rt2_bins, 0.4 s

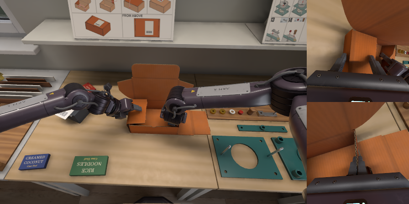R 539 -98 27, 52 -13 -84, -26 -97 -1, 2. L 529 99 85, 40 -47 -79, -2 -86 51, 63. Base. Head 0 51. Camera 128 5 648, 63 0 -78, 0 -100 0

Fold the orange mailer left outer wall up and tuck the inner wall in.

0 128 128 128 128 128 128 255 135 125 117 181 126 128 126 128 128 128 128 128
